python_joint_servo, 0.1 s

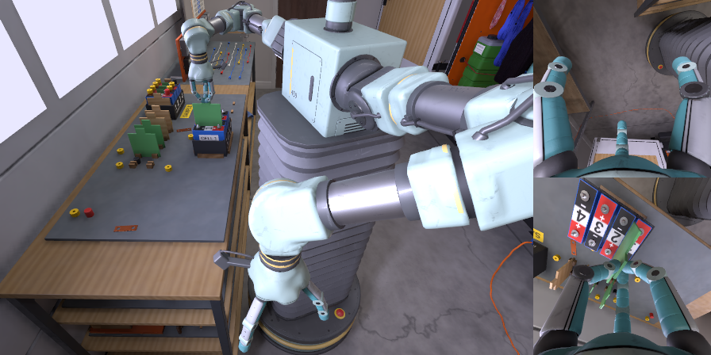R joints 122 87 -123 133 -130 114 118, 299 -428 254, -3 -9 -100, 36 93 -10, 0, tips 0 -11 147, 6 4 146, -5 4 147. L joints -24 114 2 126 -103 68 -68, 334 418 234, 0 0 -100, 0 -100 0, 142, tips 0 82 147, 71 -41 147, -71 -41 147. Torso joints 465. Base. Camera 438 639 729, -27 -72 -64, -94 34 1
right.servo_j([2.134, 1.527, -2.150, 2.317, -2.273, 1.991, 2.064])
right.gripper.move(0.000)
right.move_thumb(0.000, -0.011, 0.147)
right.move_index(0.006, 0.004, 0.146)
right.move_middle(-0.005, 0.004, 0.147)
left.servo_j([-0.424, 1.995, 0.039, 2.199, -1.802, 1.190, -1.194])
left.gripper.move(0.142)
left.move_thumb(0.000, 0.082, 0.147)
left.move_index(0.071, -0.041, 0.147)
left.move_middle(-0.071, -0.041, 0.147)
torso.move(0.465)
base.move(0.000, 0.000, 0.000)

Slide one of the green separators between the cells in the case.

right.servo_j([2.113, 1.580, -2.159, 2.294, -2.252, 1.923, 2.033])
right.gripper.move(0.022)
right.move_thumb(0.000, 0.011, 0.133)
right.move_index(-0.019, -0.011, 0.126)
right.move_middle(0.021, -0.012, 0.124)
left.servo_j([-0.423, 1.995, 0.038, 2.200, -1.803, 1.190, -1.193])
